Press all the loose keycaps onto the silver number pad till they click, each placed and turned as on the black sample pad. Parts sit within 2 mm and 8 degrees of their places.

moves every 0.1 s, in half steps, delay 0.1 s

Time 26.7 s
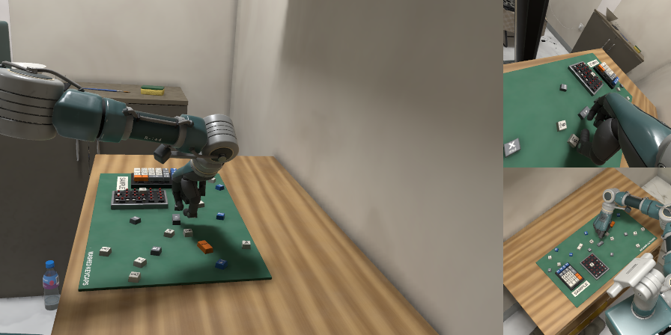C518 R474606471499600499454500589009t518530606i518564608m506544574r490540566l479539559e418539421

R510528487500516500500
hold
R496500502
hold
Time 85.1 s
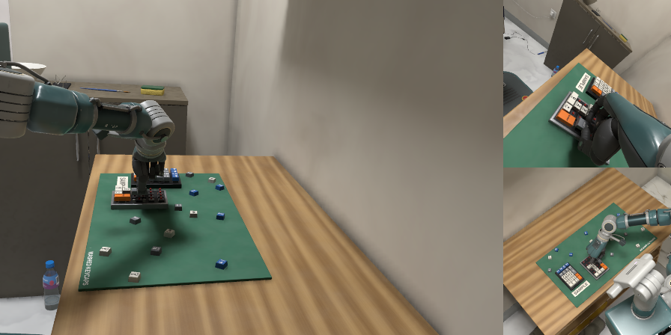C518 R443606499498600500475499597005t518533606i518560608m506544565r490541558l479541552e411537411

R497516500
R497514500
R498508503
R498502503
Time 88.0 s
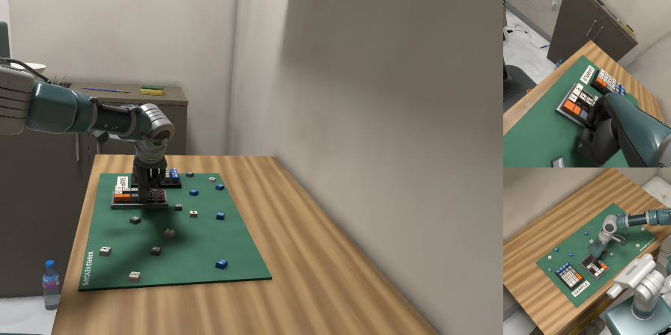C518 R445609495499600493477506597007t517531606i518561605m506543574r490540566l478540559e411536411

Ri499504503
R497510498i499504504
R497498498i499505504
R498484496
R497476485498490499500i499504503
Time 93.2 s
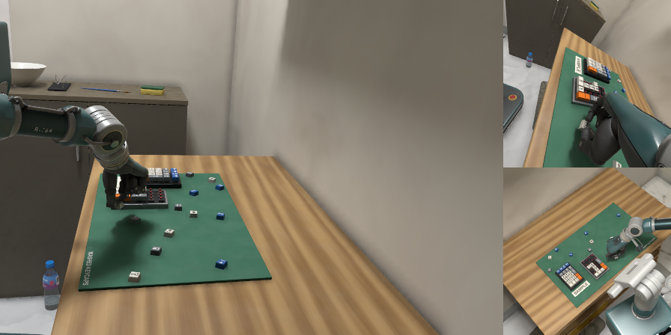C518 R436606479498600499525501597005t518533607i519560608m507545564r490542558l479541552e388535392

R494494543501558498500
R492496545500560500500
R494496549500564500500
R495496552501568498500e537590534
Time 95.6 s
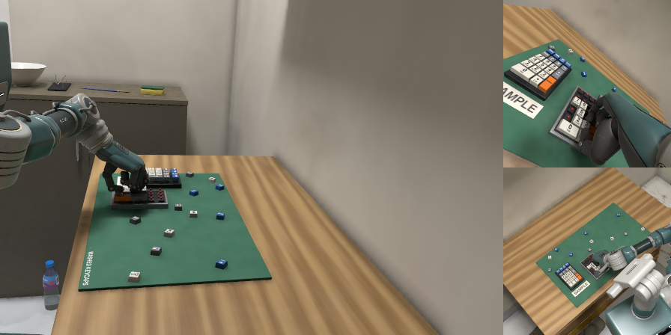C518 R434609501499600501597501523005t518532607i518560608m507545564r490542558l479541552e407555411

R490488500t500499500i500503500m500499504r500498503l500499502
R478490495498500509500m500500506r500497504
R471496492496500515500i499501500m500500506r500499506l500499505
R479498494496500512500m500500506
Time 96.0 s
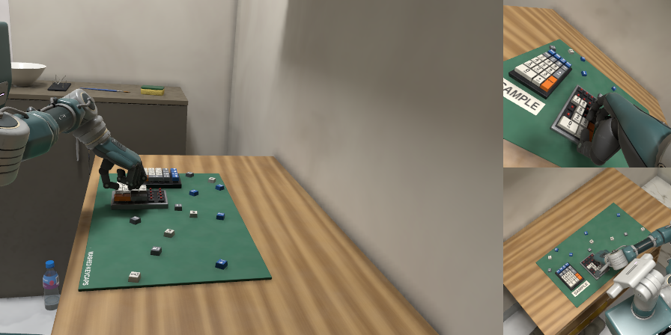C518 R432607500495600501597505523008t518530607i518563608m507544569r490540561l478540554e407554411

R490500500r500501503l501499504
Rm500499503r500500502l500500502
Rr500500502
R499502502l500500501
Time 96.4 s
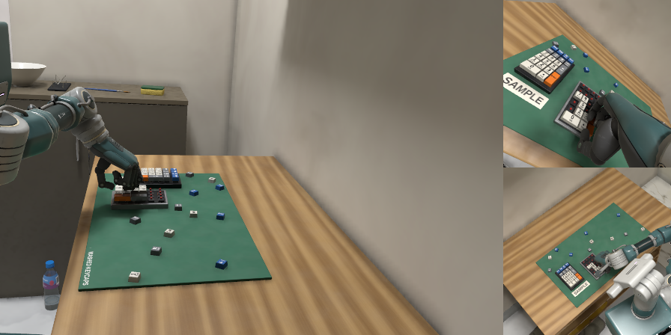C518 R430607499491600499597509523008t518531607i518564608m507543574r490540565l479539559e407554410

R499514502
R499524502
R497520500
Ri500501501
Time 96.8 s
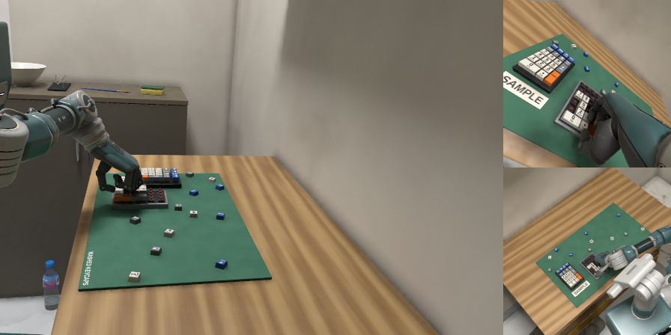C518 R430609499492600500597508522007t518531607i518562606m507543574r490540566l478539560e407555411

R494512501
Ri499502503
R493508502i499503504
R493496502t499500500e501492496
R495484503500498503500i499504504e503482500
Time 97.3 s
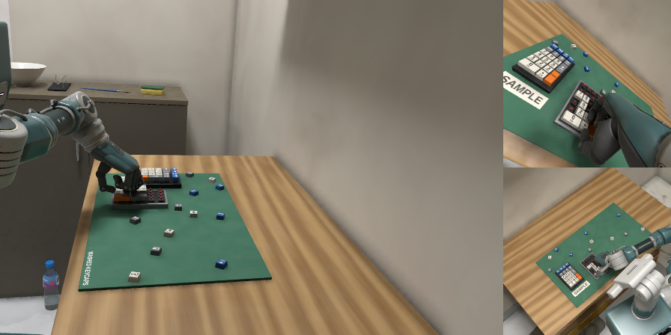C518 R430609499492600500597508522007t518531607i518562606m507543574r490540566l478539560e407555410

R505476517500494500500i499503503
R517474534500486500500i500500499
R533484562501474498500i500498498
R550492585502464497500
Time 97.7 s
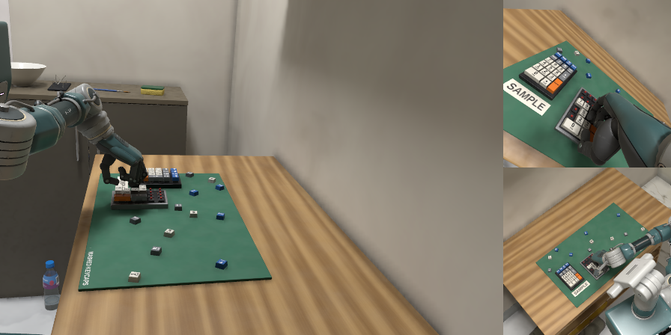C518 R433604504491600499595508530009t517531607i517565609m507543574r490540566l478539560e409552412

R557498599504458498500
R559498603504454498500e542492566
R559498603504454495500e541488571
R559498603504456495500
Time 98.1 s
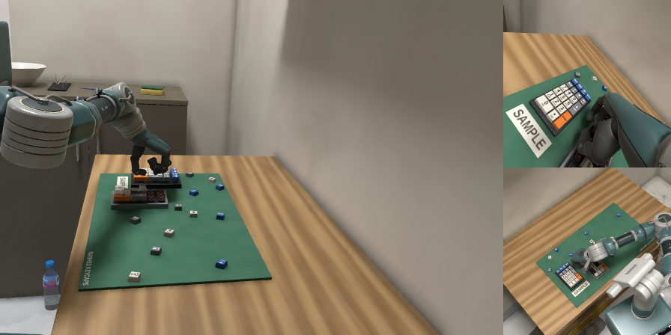C518 R445604525493600499581506558008t517531607i518564608m507543574r490540566l478539560e419552426

R559498603504456495500
R557498602505456494500
R555504598505458494500
R552512589504460495500
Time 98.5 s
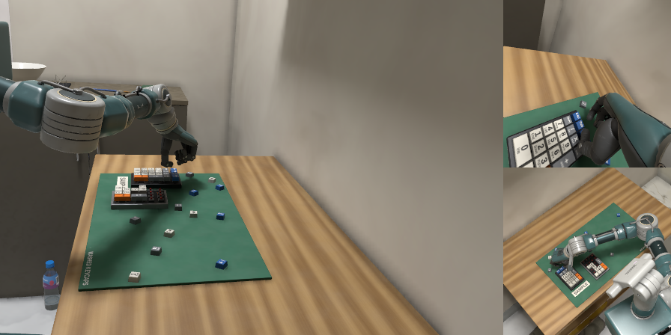C518 R458604546496600499559503581008t517531607i518564608m507543574r490540566l478539560e426550443

R537528565504470495500
R523540541502482497500
R509538517
R501526506501498498500
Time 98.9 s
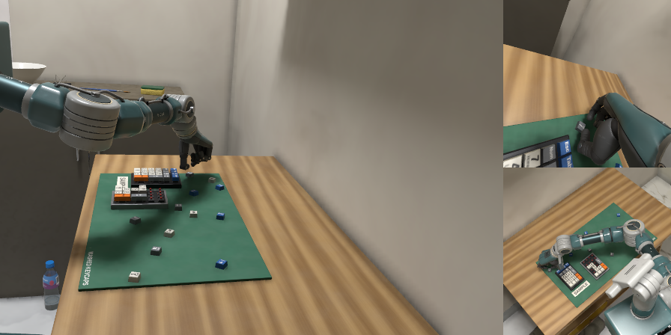C518 R465611558498600500542501591008t517531607i518564608m507543574r490540566l478539560e428553458

R497518500
R497514500
hold
R498502503
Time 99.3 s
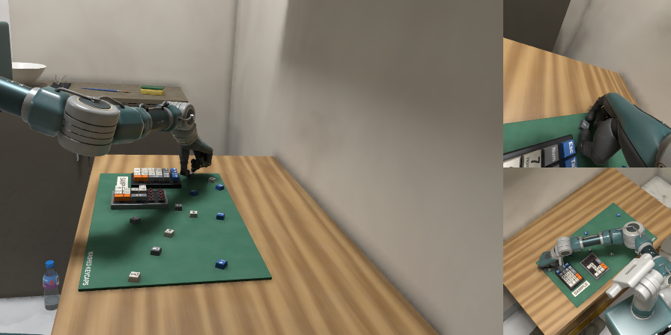C518 R465614558498600501542500591008t517531607i518564608m507543574r490540566l478539560e427556459

hold
hold
R497500500
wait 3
Rt501504500i501495500
hold
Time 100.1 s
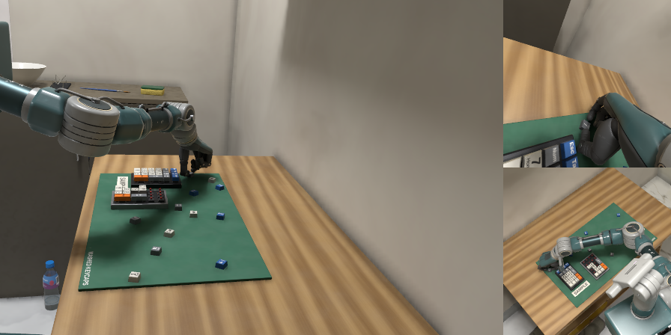C518 R465614559498600501542500591008t517531607i518564608m507543574r490540566l478539560e427556459

Rt500504500i500495500
Rt500499500i500499500
Rt500501498i500497498m500500499r500500499l500500499
Rt500502497i501496497m500500497r500500497l501500497
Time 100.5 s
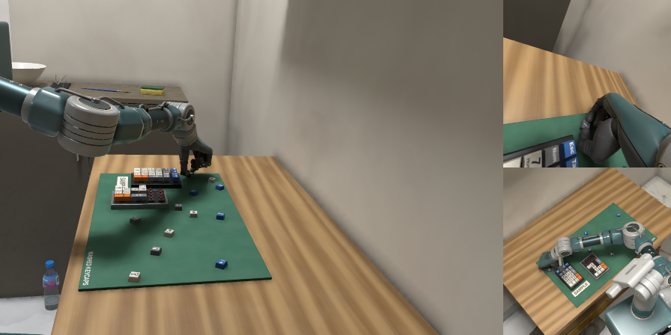C518 R465614559498600501542500591004t518533607i518560608m507543574r490540566l478539560e427556459

R499494502
R498482503t500504498i501495498m500500497r500500497e504484501
R495466496498506499500m500500497r500500497l501500498
R493454487498520499500m500500497l500500498
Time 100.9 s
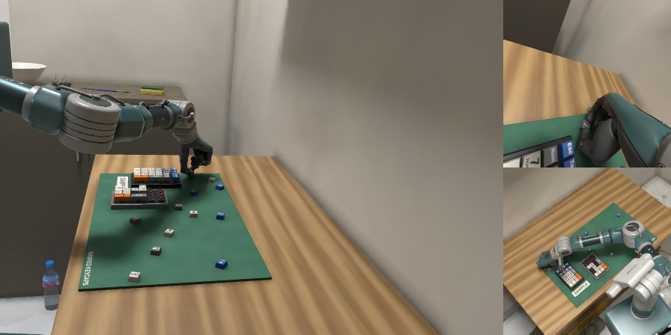C518 R465612559498600501542500591004t518533606i518560608m507543570r490540563l479539557e428555459

R487456472500540500500m500500497r500500497l500500498e499488469
R481470457500564500500e494502462
R477486446499580502500m500500497r500501498l500501498
R475496442497586500500
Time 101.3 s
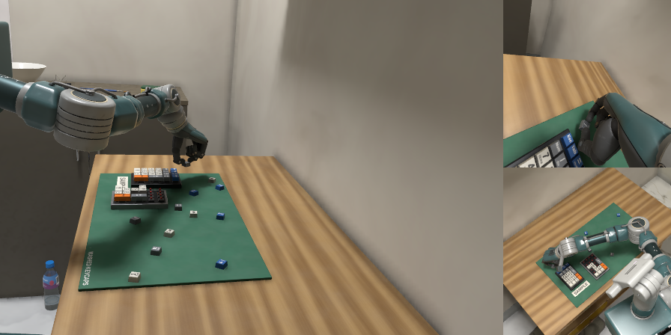C518 R462604551499600501571500570004t518533606i518560608m507543567r490540560l479539554e428552453

R475500442498588499500
R475500442498590499500m500501499r499501499l500501499e498514506
R474502439499590502500e499514514
R474502439497590500500e498518522
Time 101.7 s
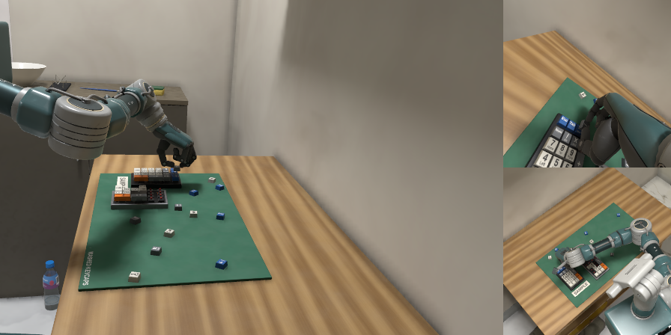C518 R458604538500600502599500513004t518533606i518560608m507544565r490541558l478541553e427555450

R473502440497590500500e500514526
R470502441498590503500e507490523
R472502439498590503500e512464520
R473500440496590502500e514446514
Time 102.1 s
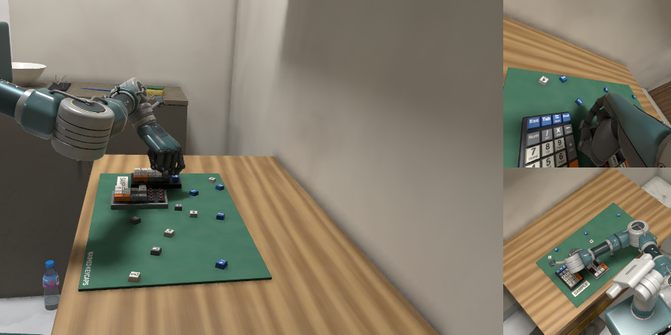C518 R452604525500600502586501449004t518533606i518560608m507544564r490542558l478541552e427557454

R475500442497586500500e514434511
R475500444499582502500e511436506
R480502454498570503500e506450502
R486508469498548503500e503468502
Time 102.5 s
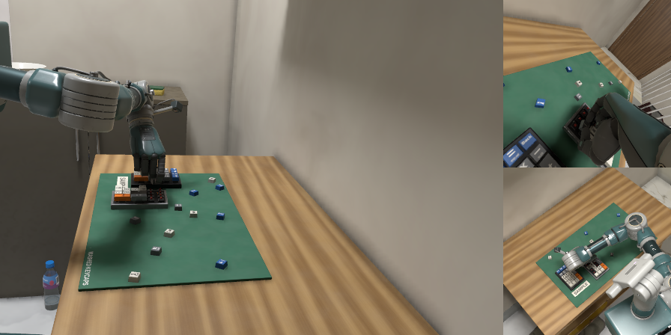C518 R448604512501600501541500409004t518533606i518560608m507544564r490542558l478541552e429544455

R491510485499526502500e502482501
R494506495e502492501
Re500498503
hold
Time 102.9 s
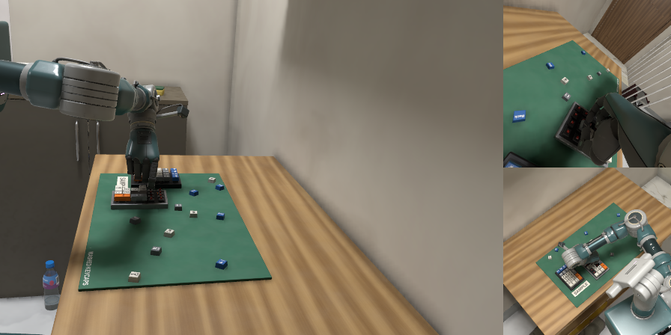C518 R447606509501600500525500403004t518533606i518560608m507544564r490542558l478541552e430540455

hold
hold
R499500502500502500500
hold
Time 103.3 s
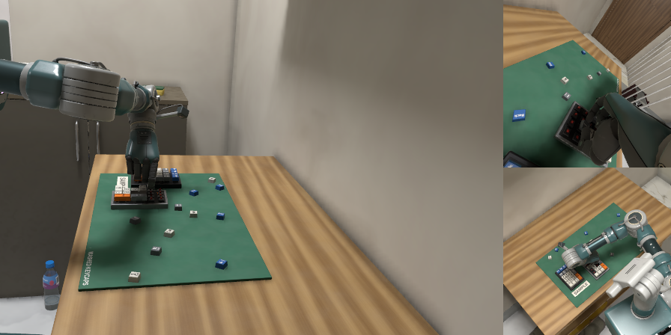C518 R446606509501600500525500403004t518533606i518560608m507544564r490542558l478541552e430540455

R499506502500502500500e502492504
R499510502500504500500e502490507
R499512502e501496506
R499512502e501494506
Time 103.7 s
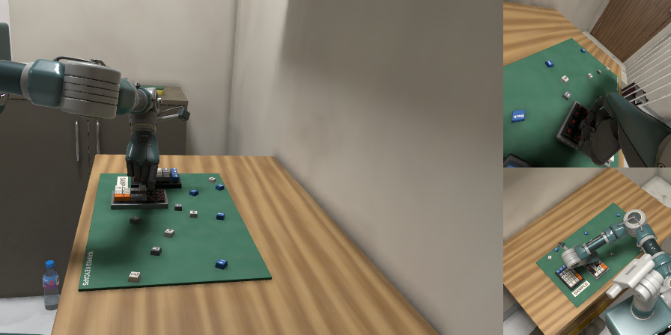C518 R447608509500600500523500403004t518533606i518560608m507544564r490542558l478541552e430539456

R496510502e501496506
Re500500503
hold
hold
R499500502t500502499i500496498r500501499e500494503
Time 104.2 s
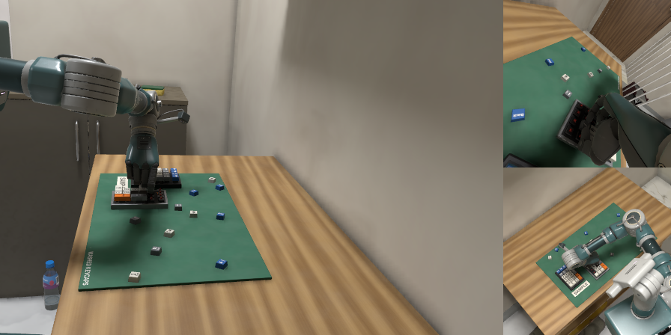C518 R446609509501600500523500403004t518533606i518560608m507544564r490542558l478541552e430538457

Rt500501500i500499500r500500499e502486504
R499498502t500499500i500501500r500499500e502478507
R498494503t500498500i500502500r500500501e501482506
R498488503t500498500i500503500e499486504
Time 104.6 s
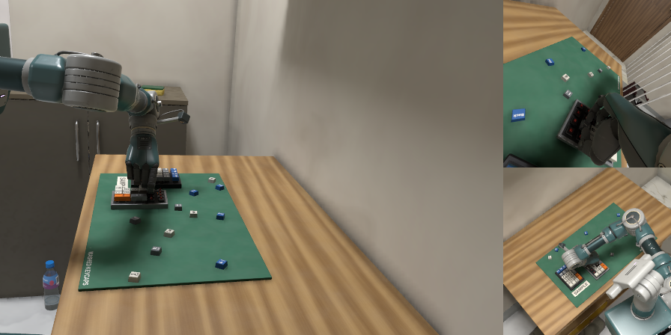C518 R446609509501600500523500403005t517532607i518560608m507544564r490542558l478541552e430535458

R495486506502500501500i500503500m500499504r500500502l500499502e500494503
R491488518509500502500m500500506l500499504e503498500
R486496527515500504500m500499507r500500502l500499503e502502497
R488500521510500503500m500500505r500500502
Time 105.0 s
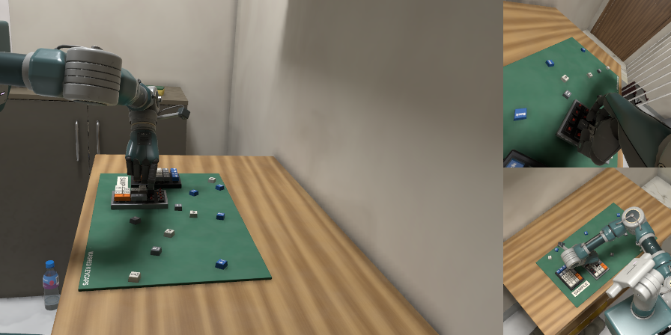C518 R446607510500600501523501403008t517530607i518563608m507543567r490541559l478540553e430533458

R495498509504500501500m500500504r500500502l501500502
Rr500500502
Rr500500502
R499502502r500500502l500500502
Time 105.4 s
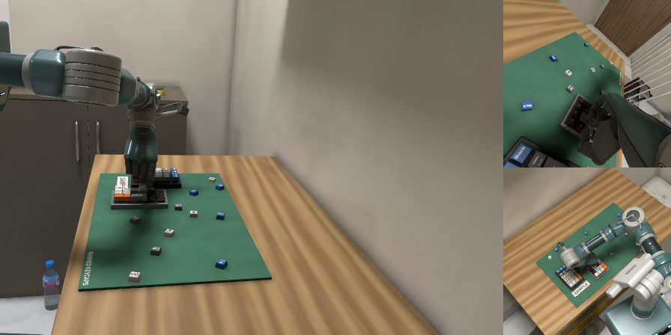C518 R445607514498600508523508403008t517530607i518564608m507543574r490541562l479540557e430533457

R499514502r500500502
R497526500r500500502
R497520500
Rr500499501l501499501
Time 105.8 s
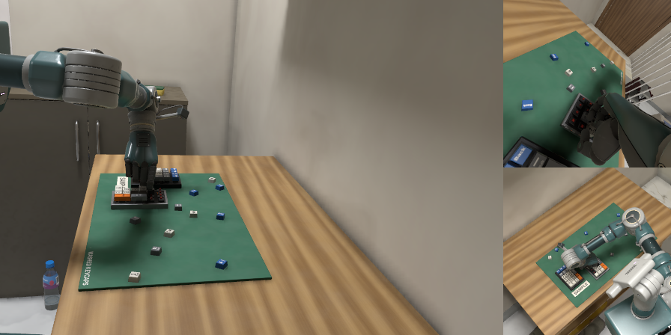C518 R445609513499600508523508403008t517530607i518562606m507543574r490541564l478540559e430535458

Ri499502503r500499501
hold
R496508505i498503504
R496496505
R504484498
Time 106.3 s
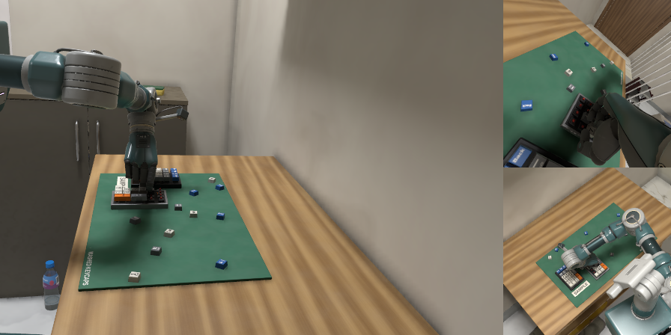C518 R445609513499600507523507403008t518530607i518562606m507543574r490540566l479539560e430535458

R538482471496502499500i499502503e499468489
R578486444491504498500i499500500e497456485
R594512437491506498500i500499499e499484489
R583534443491504498500i501498498e499512492
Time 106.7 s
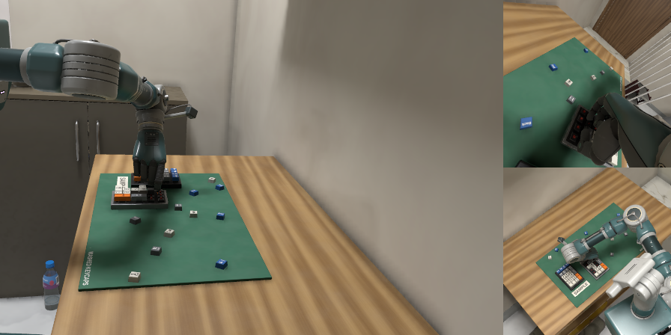C518 R453606507499600504521504402009t518530607i517565610m507544574r490540566l479539560e430529456

R550526466494502498500
hold
R499498502
R496500502
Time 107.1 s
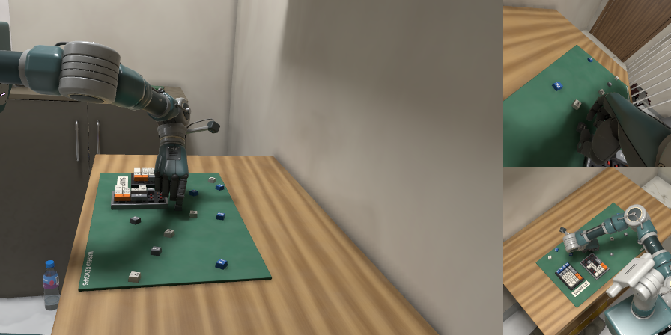C518 R465611499500600500519501402008t518530607i518563608m507544574r490540566l479539560e430531455

hold
R497510500498500499500
R496516502
R498516503
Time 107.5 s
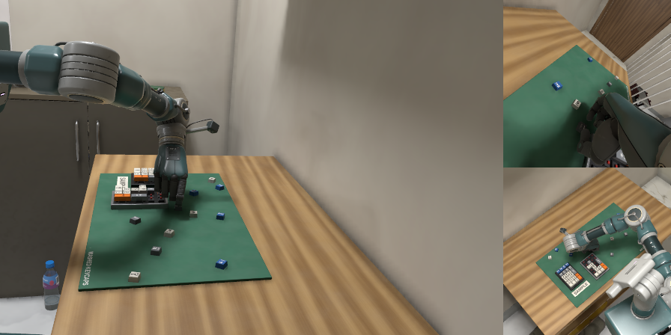C518 R465612499500600500519500402008t518530607i518563608m507544574r490540566l479539560e430531455

R498512503
hold
hold
hold
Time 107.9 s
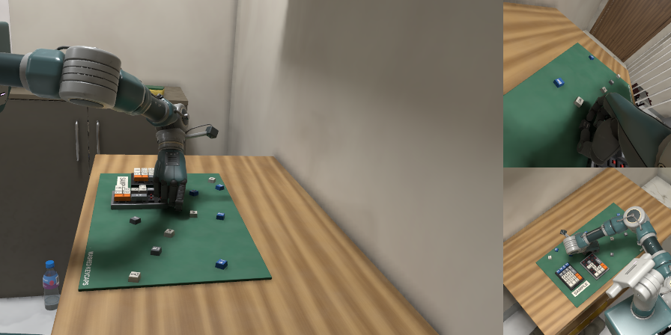C518 R465615499501600500519500402008t518530607i518563608m507544574r490540566l479539560e430533456

Rt500505500i500495500
hold
Ri500495500
Rt500499499i500498499
Rt501501498i501496498m500500499r500500499l500501498
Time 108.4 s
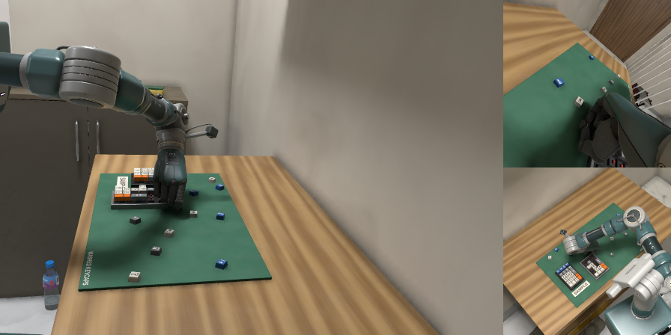C518 R465615499501600500519500402004t517533607i518560609m507543574r490540566l479539560e430533456

Rt501502497i501496497m500500497r500500497l501500497
R499494502t501504498i501496498
R499482502t500504498i501495498m500500497r500500497l501500497
R497466500498492499500m500500497r500500497
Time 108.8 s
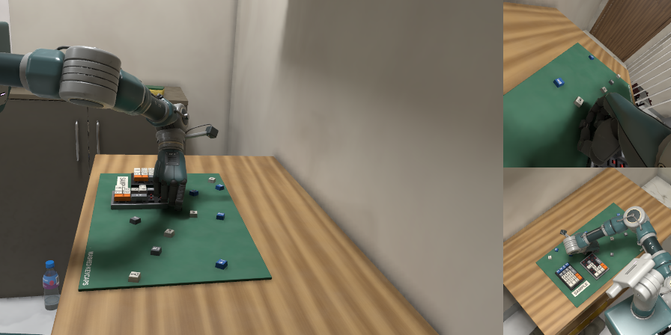C518 R465614499500600500519500402004t518532606i518560608m507544572r490540563l479539557e430533455

R494452501498480499500m500500497l500500498
R492454501500460500500m500500497r500500497l500500498
R488470503500436500500e490460461
R485486503500418500500m500500497r500501498l500501498e486462453
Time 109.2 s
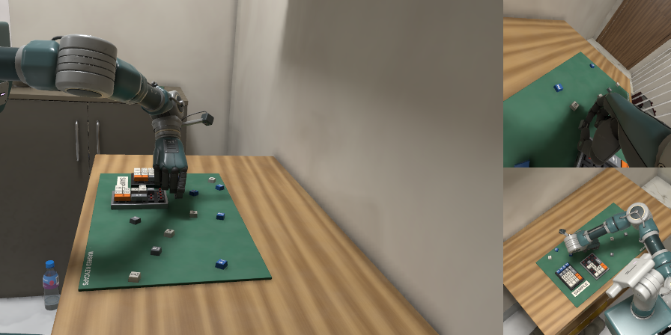C518 R464606499501600500534500406004t518532607i519559608m507544568r490540560l479539555e429527452

R485494503500410500500e482470445
R483498502497410500500e479478437
R483498502498410499500m500501499r500501499l500501499e474480430
R485500503500410500500e469482427
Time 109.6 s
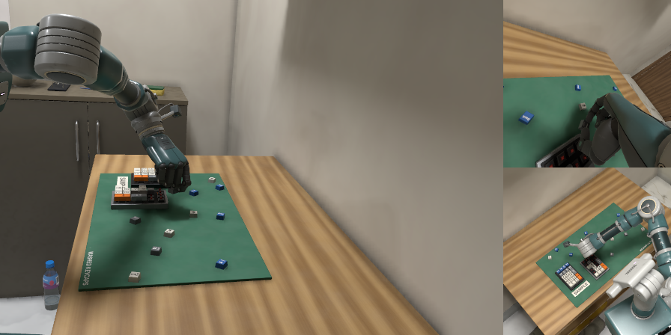C518 R461604499500600500583500445004t518532607i519559608m507544565r490541559l479540553e425520440

R485500503500410500500e466490427
R485498503500408500500e462492426
R483498502502408501500e459502429
R484500500502410501500e460508435
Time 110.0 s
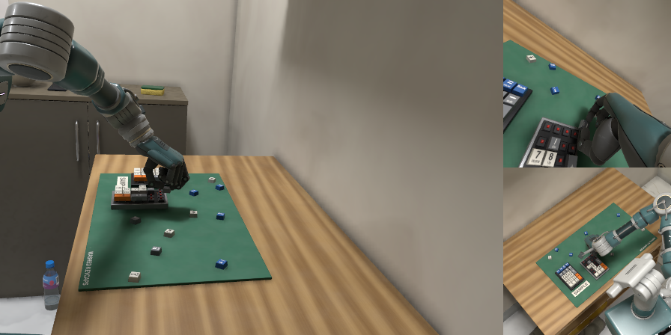C518 R458605500500600500600500509005t518532607i519559609m507545565r490542558l478541552e419517425

R483502502500410503500
R488500503502420501500
R493496505503442500500
R495498503502458501500
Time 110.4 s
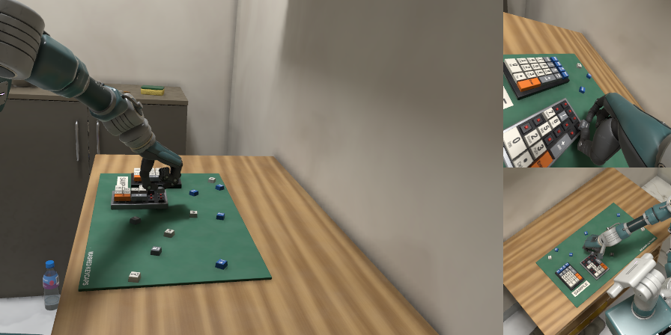C518 R454605500499600500574501567005t518532607i519559609m507545565r490542558l478541552e412514417

R493498502500464500500
R494498501500464500500e501482511
R493500502500460500500e497534478
R490502503500454500500e493582454
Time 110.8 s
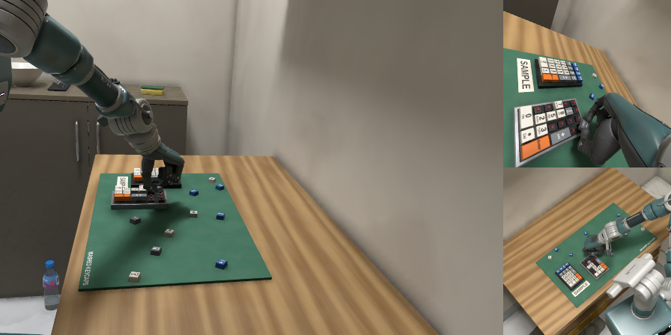C518 R454604500499600500552501586005t518532607i519559608m507545565r490542558l478541552e412507420

R490500500502452501500e490600451
R490498500502448501500e495592471
R488498503500438500500e503584490
R485502503500430500500e514564511
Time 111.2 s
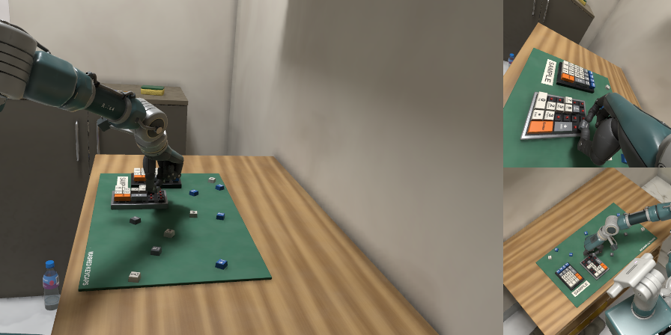C518 R452604500498600500520500598005t518532607i519559609m507545565r490542558l478541552e411524412

R488508503502440501500
R492510504502460501500
R496508502500480500500
R496504502
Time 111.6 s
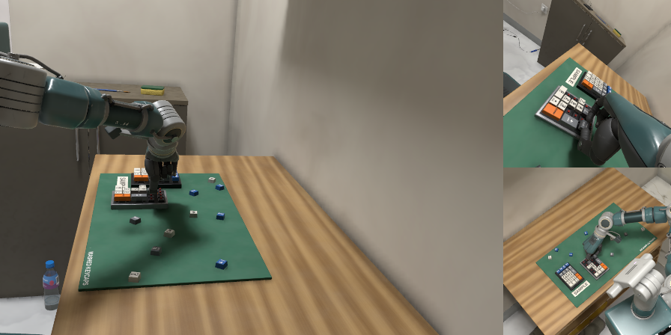C518 R450606501497600501478499598005t518532607i519559609m507545565r490542558l478541552e414534415

hold
hold
R499506502
R500512503
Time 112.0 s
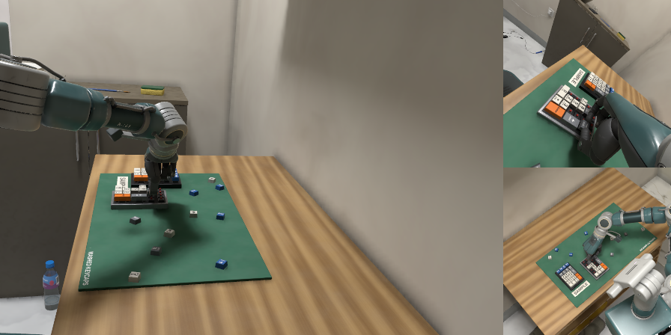C518 R450606501497600500475499597005t518532607i519559609m507545565r490542558l478541552e414535415

R499514502500502500500
R499512502
R497508500
hold
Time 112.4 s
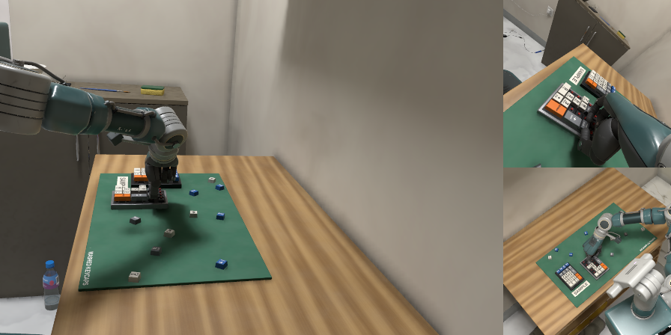C518 R450609501497600500476499597005t518532607i519559609m507545565r490542558l478541552e414536416

hold
R499502502t499502499i500497498
Rt501500500i500499500
R499500502t500499500i500501500
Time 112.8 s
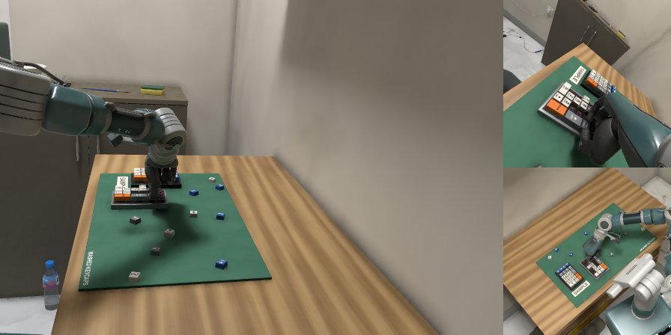C518 R450609501497600500476499597005t518532607i518559608m507545565r490542558l478541552e414537416

R499496502t500498500i500502500
R498488499t500497500i500503500
R501482496498500499500t500498500i500504500m500500502r500500502l500500501
R504486485491500495500t499500500m500499505l500499504
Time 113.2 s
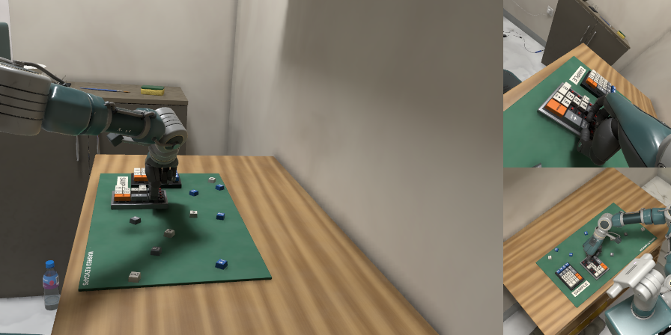C518 R450608501497600500476499597008t518530607i518561608m507545565r490542558l478541552e414536415

R507494475485500496500i499501500m500499507r500497504l500499503
R505500481488500498500r500497504
R501500493496500499500m499500504l500500502
Rm499500503r500500502
